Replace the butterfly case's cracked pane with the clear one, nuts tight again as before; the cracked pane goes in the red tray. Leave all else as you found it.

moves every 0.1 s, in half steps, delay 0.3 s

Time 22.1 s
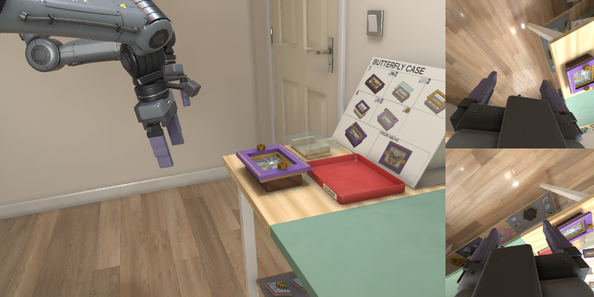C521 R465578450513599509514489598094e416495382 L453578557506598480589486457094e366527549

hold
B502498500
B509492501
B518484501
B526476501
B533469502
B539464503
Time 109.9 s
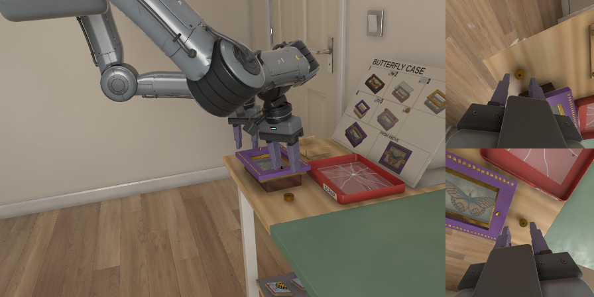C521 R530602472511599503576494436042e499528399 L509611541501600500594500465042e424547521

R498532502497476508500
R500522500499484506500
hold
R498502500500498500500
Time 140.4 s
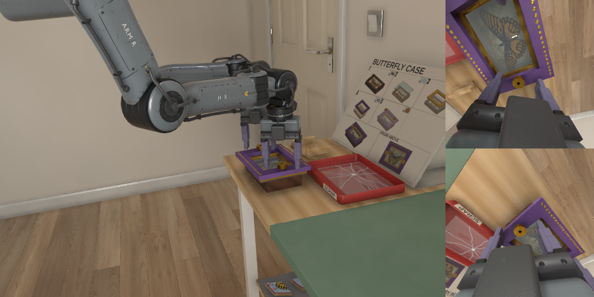C521 R529605487500600500404500530070e464543424 L518605524500600500404500529071e435545523

R485472459509478483500 L462470530499478482500
R484480454509476481500 L462480532500476480500
R484480452507476481500 L462480532498476479500
R488480455505478481500 L465478528496478479500
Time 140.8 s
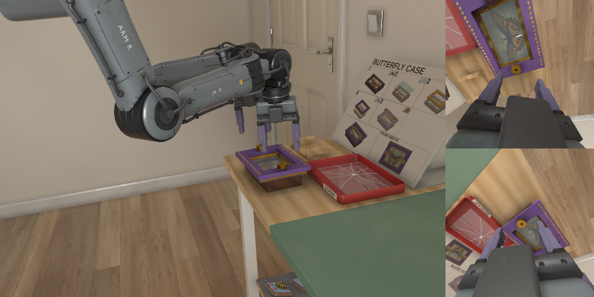C521 R528593483505600503403505523070e461545416 L515594526506600500403506523071e430546511

R489482459505480481500 L467480527497480481500
R489486470505486485500 L474486520497484485500
R493490481504490491500 L483490515498490489500
R500496490501494496500
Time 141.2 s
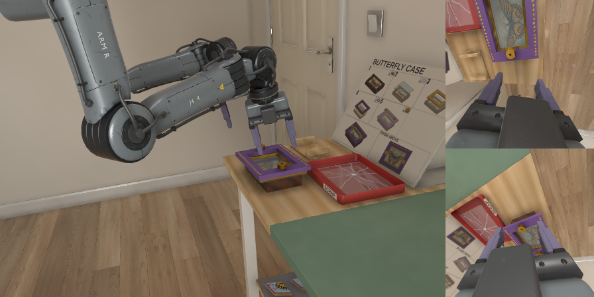C521 R524588473518598511402517506070e451548401 L507588533521598500402521506071e416547509

hold
R500500500 L502500500500500500500
hold
hold
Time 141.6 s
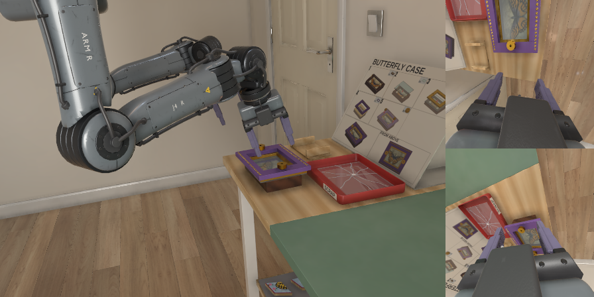C521 R522586467526595517404527497070e445548395 L502585537531595501405531495071e409547508

hold
hold
hold
hold
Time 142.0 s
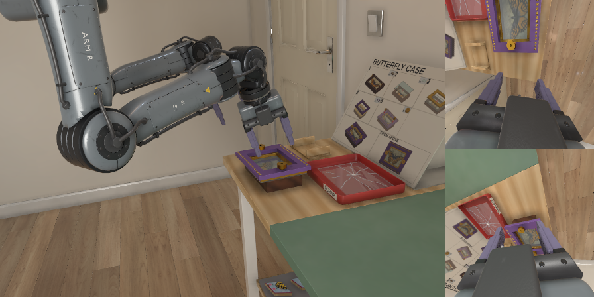C521 R522586467526595516404527497070e446548395 L502585537531595501405531495071e409547508

hold
hold
hold
hold
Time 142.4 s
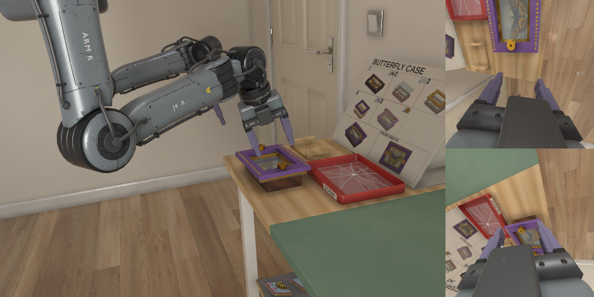C521 R522586467526595516404527497070e446548395 L502585537531595501405531495071e409547509

hold
hold
hold
hold
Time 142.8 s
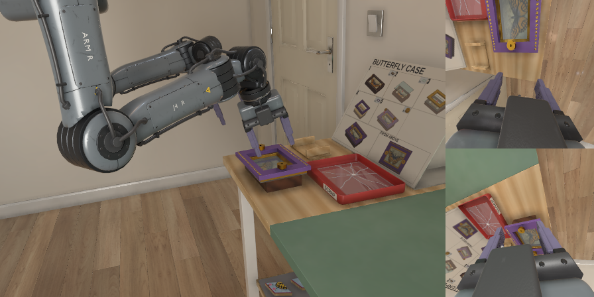C521 R522586467526595516404527497070e446548395 L502585537531595501405531495071e409547509

done
